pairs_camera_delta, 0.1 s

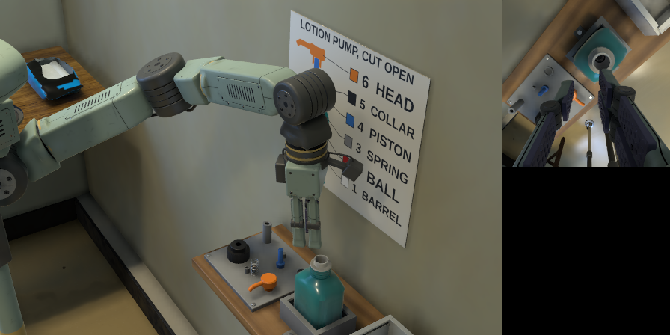R 95 102 1124, 7 84 54, -24 54 -80, 28. Camera 871, 0 -85 -53

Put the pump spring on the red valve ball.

position x=-23 y=-2 z=+31 rotation rx=+0.5 ry=-3.1 rz=-7.3
